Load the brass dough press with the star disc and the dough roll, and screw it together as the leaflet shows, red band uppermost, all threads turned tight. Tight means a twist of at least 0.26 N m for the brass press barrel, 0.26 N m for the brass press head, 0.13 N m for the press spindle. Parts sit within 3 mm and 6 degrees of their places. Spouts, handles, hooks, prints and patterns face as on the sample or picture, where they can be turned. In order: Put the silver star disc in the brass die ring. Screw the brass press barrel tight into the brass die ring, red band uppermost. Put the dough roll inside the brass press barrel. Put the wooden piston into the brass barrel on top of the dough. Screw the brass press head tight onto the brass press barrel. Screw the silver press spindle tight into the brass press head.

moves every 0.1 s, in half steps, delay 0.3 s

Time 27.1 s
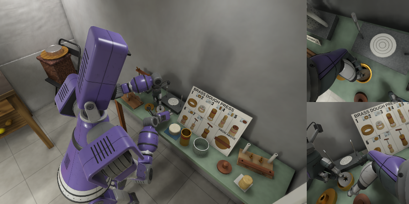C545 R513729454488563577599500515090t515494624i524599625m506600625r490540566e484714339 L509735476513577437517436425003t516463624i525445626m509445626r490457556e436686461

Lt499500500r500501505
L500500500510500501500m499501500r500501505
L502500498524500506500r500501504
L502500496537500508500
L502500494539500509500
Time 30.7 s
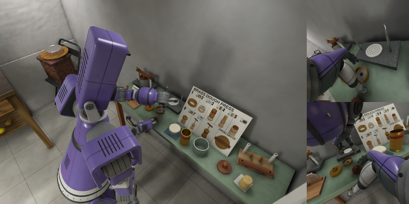C545 R484729435489563577599500515090t515494624i524599625m506600625r490540566e466719321 L517726461500600503503503400084t514503625i524403626m507404626r490460566e446687455

L550468404498524500500e563460480
L552468404498524500500e562462472
L550470404496522500500e562462468
L550468402496522500500e564450466
L550468402498516500500e567438459
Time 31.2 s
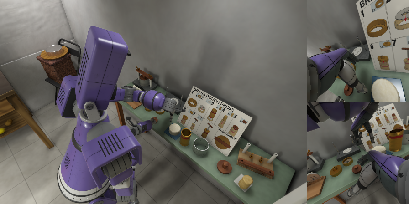C545 R484729435488563577599500515090t515494624i524599625m506600625r490540566e466719321 L530718437500600502482502402084t515503625i524403626m507403626r490460566e461679449

L552472402500510500500e571430447
L550482404498506500500e566434437
L546488413e556440432
L530504442e537460449
L516520473e516486471
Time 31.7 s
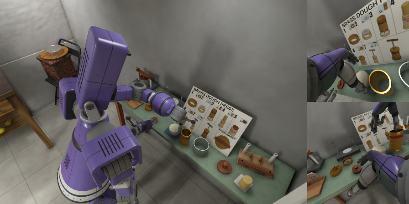C545 R484729435488563577599500515090t515494624i524599625m506600625r490540566e466719321 L543711412500600500470500405084t515503625i524403626m507403626r490460566e479664437

L506520494
hold
hold
hold
hold
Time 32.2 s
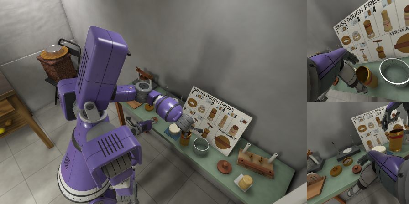C545 R484729435488563577599500515090t515494624i524599625m506600625r490540566e466719321 L547713403500600500470500405084t515503625i524403626m507403626r490460566e483659429

hold
L500504500
L500508498
L500516498502500500500
L500520500
L500524500
L500524500
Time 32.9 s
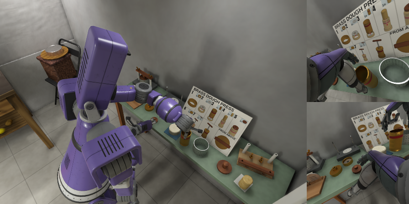C545 R484729435488563577599500515090t515494624i524599625m506600625r490540566e466719321 L547715403500600500470500405084t515503625i524403626m507403626r490460566e483660429

L500520500
L500512500
hold
hold
hold
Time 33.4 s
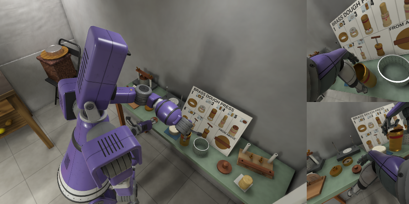C545 R484729435488563577599500515090t515494624i524599625m506600625r490540566e466719321 L547720403500600500470500405084t515503625i524403626m507403626r490460566e483663428

Lt500497500i500503500m499504500
hold
Li500503500m500505500
Lt500498500i500503500m500505500
Lt500497500m500505500
Li500503500m500505500
Li500503500m500505500
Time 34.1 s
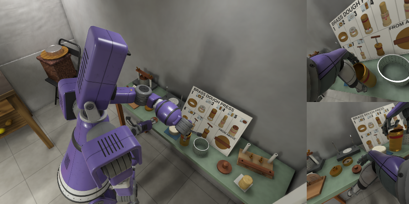C545 R484729435488563577599500515090t515494624i524599625m506600625r490540566e466719321 L547720403500600500470500405077t515500625i524407626m506408626r490460566e483663428

Lt500498500m500505500
Li500503500m500505500
Lt500498500m500505500
Lt500498500i500503500m500501500
Li500503500
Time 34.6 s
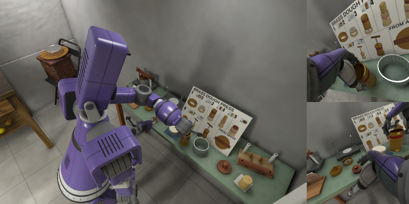C545 R484729435488563577599500515090t515494624i524599625m506600625r490540566e466719321 L547720403500600500470500405068t515496625i524411626m506416626r490460566e483663428

Lt500498500
Lt500498500i500503500
Li500503500
Lt500497500i500503500
Li500504500
Li500504500
Lt500497500i500499500
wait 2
Li500502499m500502499
Lt501490499i500506499m500507499r500500498
Lt501481498i499510499m500511498r500500497
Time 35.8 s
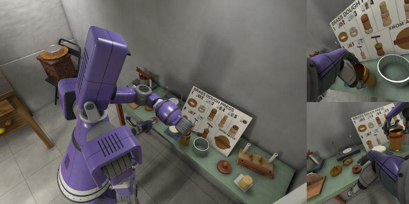C545 R484729435488563577599500515090t515494624i524599625m506600625r490540566e466719321 L547720403500600500470500405057t515490625i524417625m506417625r490460566e483663428

L500496500t501479497i499510499m500511498
L500490500t501478496i499512499m500513497r500500497
L500480500r500500497
L500466500
L500464500r500499497
L500466500
L500478500
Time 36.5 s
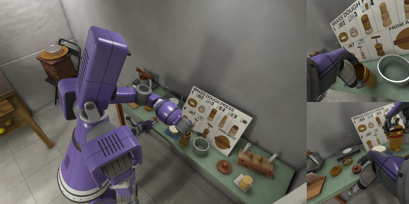C545 R484729435488563577599500515090t515494624i524599625m506600625r490540566e466719321 L547718403500600500470500405054t515488624i524419625m506419625r490460561e483662428

Lr500499498
L500496500
hold
Lr500499498
L500486500500492500500
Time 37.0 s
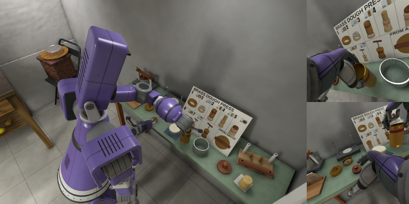C545 R484729435488563577599500515090t515494624i524599625m506600625r490540566e466719321 L547713403500600500470500405054t515488624i524419625m506419625r490458558e483660429

L500468498500482500500e511478487
L499442492500474500500e519450481
L499416482500472500500e522422474
L486414501500470500500e514412495
L461444539500470500500e493430539
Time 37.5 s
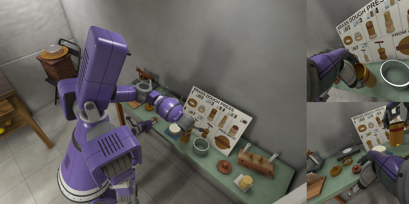C545 R484729435488563577599500515090t515494624i524599625m506600625r490540566e466719321 L547709403500600500477500403054t515488624i524419625m506419625r490457555e485656427

L443482578500470500500e473462574
L438502596500472502500e463470581
L441514602500470502500e459464577
L443520600500470502500e459454569
L444522598500470502500e458456561
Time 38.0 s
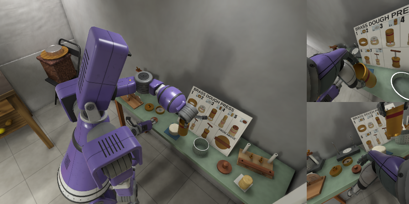C545 R484729435488563577599500515090t515494624i524599625m506600625r490540566e466719321 L539696411501600500503500400054t515488624i524420625m506419625r490457555e483641436

L447520602500470500500e456470557
L451518600500472500500e455476551
L449520604500470502500e453486549
L451520600500472502500e455500547
L451520602500470500500e451508547
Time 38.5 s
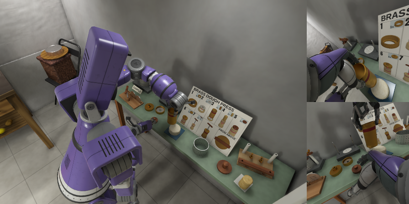C545 R484729435488563577599500515090t515494624i524599625m506600625r490540566e466719321 L525701437500600500529500404054t515488624i524420625m506419625r490457555e472632452

L455526599500470500500e455514543
L458526597500470500500e460518535
L467530578500472502500e474522524
L479524552500470500500e491520509
L490522523500476500500
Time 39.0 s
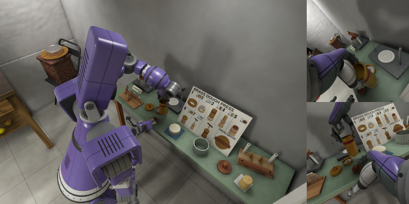C545 R484729435488563577599500515090t515494624i524599625m506600625r490540566e466719321 L513708463500600500553500415054t515488624i524420625m506419625r490457555e460634464

hold
L500500500
hold
hold
R513502513
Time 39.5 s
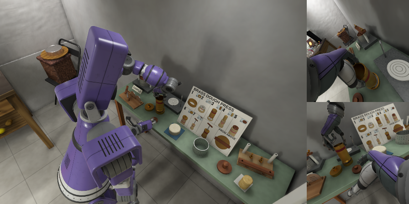C545 R484729435488563577599500515090t515494624i524599625m506600625r490540566e466719321 L509713472499600500568500426054t515488624i524420625m506419625r490457555e459637465

R528506530
R548508553
R563512568e542492563
R571512575e549486571
R573512577e563478574
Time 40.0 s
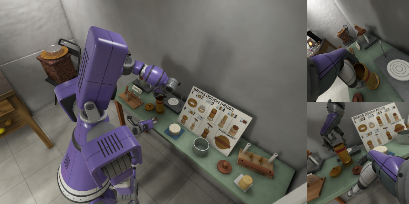C545 R487730439488563577599500515090t515494624i524599625m506600625r490540566e469719326 L509713472500600500568500426054t515488624i524420625m506419625r490457555e459637465

R569512577e583468573
R567512572e593458568
R554510554e576460551
R536504536e553468537
R515502515e527482518
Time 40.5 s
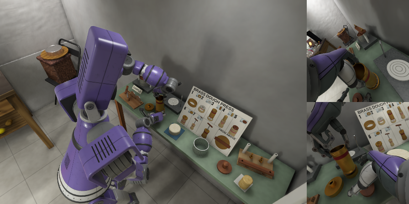C545 R505734458488563577599500515090t515494624i524599625m506600625r490540566e487712344 L509713472500600500568500426054t515488624i524420625m506419625r490457555e459637465

R504500504
hold
hold
hold
hold
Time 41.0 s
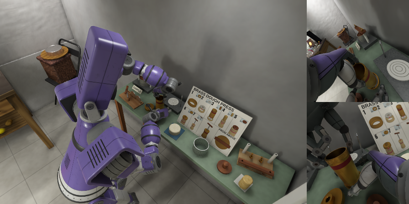C545 R512734465488563577599500515090t515494624i524599625m506600625r490540566e494708349 L509713472500600500568500426054t515488624i524420625m506419625r490457555e459637465

hold
hold
hold
R500504502
R498510506e509494509
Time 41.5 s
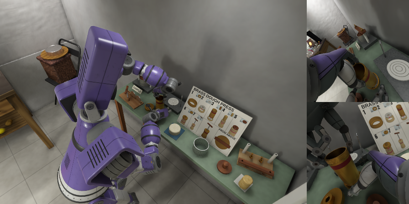C545 R511735465488563577599500515090t515494624i524599625m506600625r490540566e494708349 L509713472500600500568500426054t515488624i524420625m506419625r490457555e459637465

R497516514e515488517
R497520518e516482523
R495524522498500500500e512480527
R497522520e512480527
R497518514e509486521
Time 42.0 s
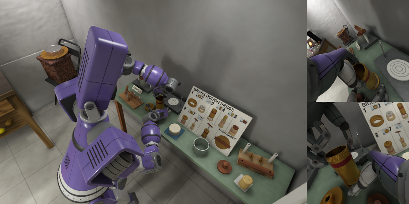C545 R511737467488563577599500515090t515494624i524599625m506600625r490540566e496706352 L509713472500600500568500426054t515488624i524420625m506419625r490457555e459637465

R499510510e507490514
Re503494508
R500502502
R500502500500500500500
hold
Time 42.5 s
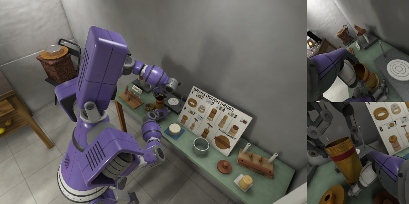C545 R511741471488563577599500515091t515494624i524599625m507600625r490540566e498702356 L509713472500600500568500426054t515488624i524420625m506419625r490457555e459637465

hold
Rt500503500i500497500m499497500
Rt500505500i500495500m499495500
Ri500495500
Rt500504500i500495500m499494500
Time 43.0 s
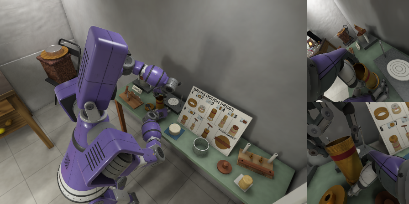C545 R511742471489563577599500515090t515494624i524599625m507600625r490540566e498702356 L509713472500600500568500426054t515488624i524420625m506419625r490457555e459637465

Rt500505500i500495500m499494500
Ri500495500
Rt500504500i500495500m499494501
Rt500504500i500495500
Rt500499500i500495500m499495500
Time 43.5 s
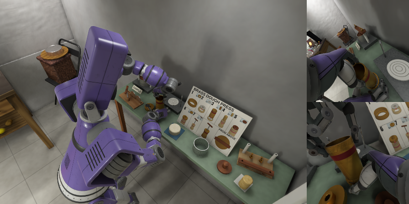C545 R511742471489563577599500515074t515503624i524589625m507594625r490540566e498702356 L509713472500600500568500426054t515488624i524420625m506419625r490457555e459637465

Rt500499500i500495500m499495500
Ri499500500m499495500
Ri500501500m499495500
Rm499495500
Rm499495500
Rm499495500
hold
Rm499495500
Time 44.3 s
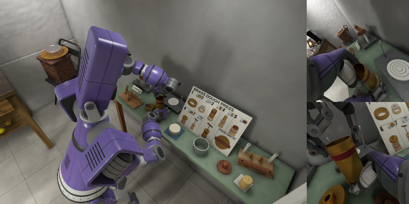C545 R511741471489563577599500515070t515502624i524587625m507587625r490540566e498702356 L509713472500600500568500426054t515488624i524420625m506419625r490457555e459637465

hold
Rm499495500
Rt500508500i499496500m499497499r500500499
Rt501523499i499489499m499490498r500500497
Rt502536496i499482499m499483497
Rt502538494i499481498m499481496r500500497
Rt502539493i498479498m499479496r500500497
hold
Rr500500497
Rr500501497
hold
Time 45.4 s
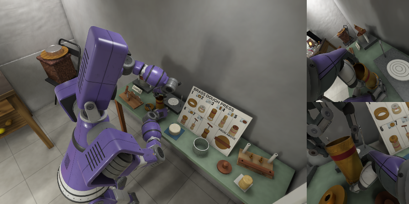C545 R511741471489563577599500515064t515506625i524585625m507585625r490540561e498702356 L509713472500600500568500426054t515488624i524420625m506419625r490457555e459637465

Rr500501497
hold
L502498500502500500500
Rr500501499 L504502502
L502504500502500500500
L500506500
L500506500
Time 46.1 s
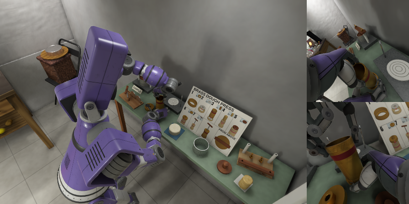C545 R511741471489563577599500515064t515506625i524585625m507585625r490542557e498702356 L510714472500600501568501426054t515488624i524420625m506419625r490457555e460638464

L500508500
L500508500
L500508500500506500500t502477497i498511499m500512498
L500502502500544500500
L500498502500586500500e456470529
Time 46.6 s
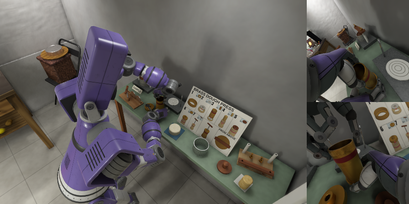C545 R511741471489563577599500515064t515506625i524585625m507585625r490542556e498702356 L510716472500600501568501426054t515488624i524420625m506419625r490457555e460639464

L500500500500610500500
L500500500500614500500e430468537
R500502500 L500500500500616500500e413490542
L502500500500616500500
L500500500500616500500e390518539
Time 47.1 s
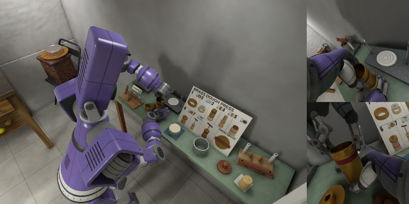C545 R511741471489563577599500515064t515506625i524585625m506585625r490542556e498702356 L510717473500600501504501400054t515489624i523420625m506420625r490457555e449634471

L502500500500616500500
L502500500500610500500e409516520
L500500500498604500500
L500500500498588500500
L502500500500566498500e496474498
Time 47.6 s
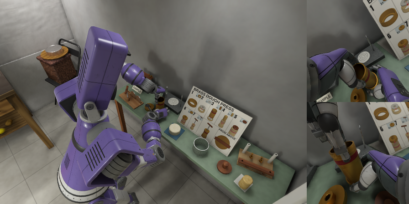C545 R511741471489563577599500515064t515506625i524585625m507585625r490542556e498702356 L510717472500600501417501444054t516489625i523420625m506420625r490457555e425636479

L502500500500552500500t499477496
L502500500500548500500e512484497
L502500502500548500500
L502500502500550500500e490544505
L502500500500556500500
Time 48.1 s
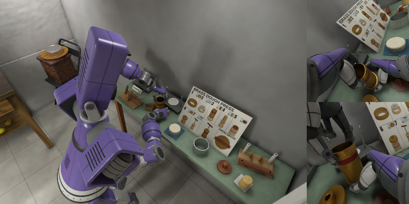C545 R511741471489563577599500515064t515506625i524585625m507585625r490542556e498703356 L510717472500600500400500500054t516489624i523420626m506420625r490457555e422631479

L500500500500560500500e496570502
L500500500500564500500
L500500500500580502500
L500500500500598502500
L500500500498610500500
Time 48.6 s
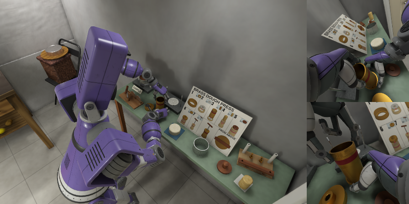C545 R511741471489563577599500515064t515506625i524585625m506585625r490542556e498703356 L510717472501600500412500547054t516489624i523420626m506420625r490457555e421644479

L500500500498618500500
L500500498500618502500
L500502498502618502500e636506433
L500502498502616502500
Rt500539493m500481497r500501499 L500500500502612504500t498477496m501511497
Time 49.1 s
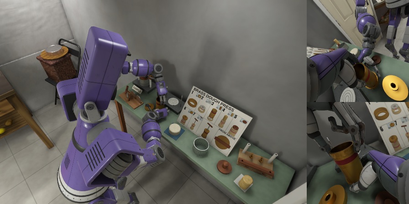C545 R510741471489563577599500515064t516506625i524585625m506584625r490542556e498703356 L510717472501600499486501599054t516489624i523420626m506420626r490457555e445652472

L500500498502578504500
L500498498502536504500
hold
hold
L500502500t498481498i499509499m500510498
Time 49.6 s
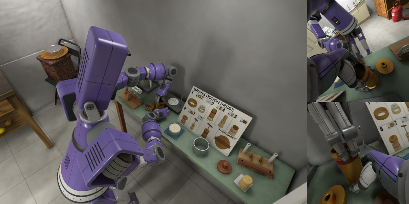C545 R511741471489563577599500515064t516506625i524585625m507584625r490543555e498702356 L510717472500600499557501582054t515488624i524419626m507419625r490457555e467653457

Lt499492500i500504500m500504500
Lt500501500i500499500m500499500
Lt500501500
Lt500502500i499499500m500499500
Lt499502500i499499500m500498500
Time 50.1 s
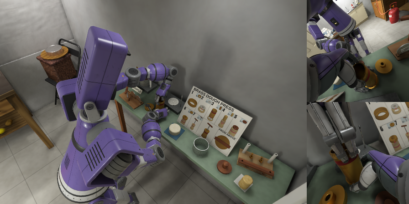C545 R510741471489563577599500515064t515506625i524585625m507585625r490543555e498702356 L510717472500600499558501582056t516489625i524418626m507418626r490457555e467653456

Lt499505500i499496500m500496500r500500501
Lt499507500i500492500m500493500r500502505
Lt500505500i500494500r500503506
Lr500503507
L500500500500498500500m499500500r500501506
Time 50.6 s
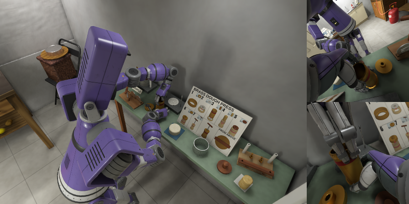C545 R511741471489563577599500515064t515506625i524585625m507585625r490543555e498702356 L510717472499600500558501582066t515494625i523413626m507413626r490458557e468653456

L500500500500468500500
L500500500500430500500e436490558
L498500504500400500500
L498500502500388498500e379486580
L500498502500384498500r500500501
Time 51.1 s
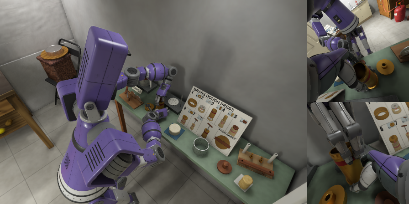C545 R511741471488563577599500515064t515506625i524585625m507585625r490543555e498702356 L510717472499600500538500593071t515497625i523410626m506410626r490460565e462653461

L500498500498380498500
L500500500498380498500e375480543
L498498502500382498500
L500498500500400498500e421462517
L500496500500418496500
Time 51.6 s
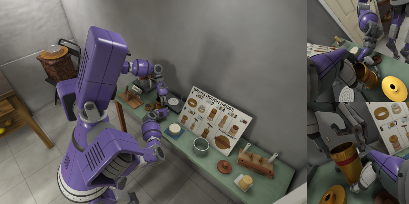C545 R511741471489563577599500515064t515506625i524585625m507585625r490543555e498702356 L510718472499600501442499582071t515497625i523410626m506410626r490460566e432649477

L500498500500432496500e472456504
L500500500500436498500
L500500500498440500500e492474501
L500502498498442500500e488502501
L500500500500442500500e484526501
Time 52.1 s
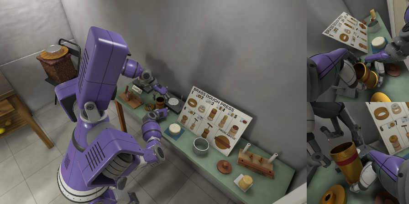C545 R511741471489563577599500515064t515506625i524585625m507585625r490543555e498702356 L510717473500600501402500522071t515497625i523410626m506410626r490460566e420638480

L502498500500434500500e488540501
L500502502500416500500e500554498
L500500504500398498500
Rt502538493i499480497m498480496 L502496506502394498500
L502500502502404500500
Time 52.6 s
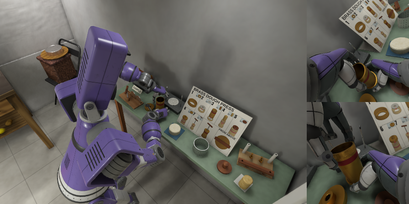C545 R511741471489563577599500515064t515506625i524585625m507585625r490543555e498702356 L510718472499600499407499464071t515497625i523410626m506410626r490460566e417645480

L500500500502440500500
hold
L498500502
hold
hold
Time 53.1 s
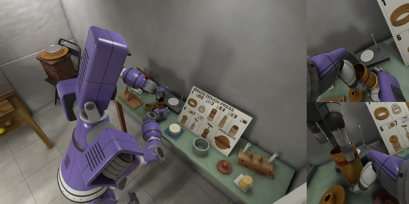C545 R511741471489563577599500515064t514505625i525584625m507584625r490543555e498702356 L510717473501600500446501416071t515497625i523410626m506410626r490460566e427651478

hold
Rt503539493 Lt500496500i500504500m500505500
hold
Lt500496500i500504500m500505500
Lt500496500i500504500m500505500
Lt500496500i500504500m500505500
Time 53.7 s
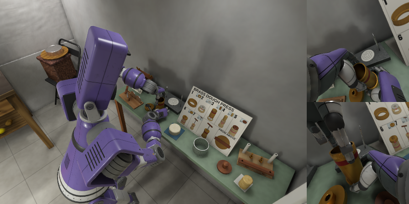C545 R511741471489563577599500515064t515505625i525584625m506584625r490543555e498702356 L510717473500600500446500416066t515494625i523413626m506414626r490460566e427651478

L500500500500498500500t500496500i500504500m500505500
Lt500501500i500504500m500506500
Li500505500m500501500
hold
Lt500493500i500502500m500504499r500500499
